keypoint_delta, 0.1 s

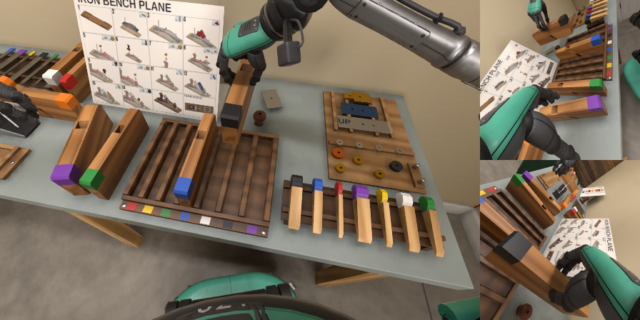R 10 291 410, 6 96 26, -98 0 21, 29, tips 15 24 124, 24 68 125, 6 69 125, -10 43 56, -22 42 51. L -454 307 274, 0 100 0, -88 0 -47, 96, tips 15 12 123, 21 -106 124, 4 -106 125, -13 -107 122, -28 -104 102. Base. Camera 1275, 2 83 56, 100 -2 0

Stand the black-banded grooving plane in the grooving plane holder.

R497500441485499507514499499t501524493i499487497m500488496r500500500l501499501 L500499499500500501500500501
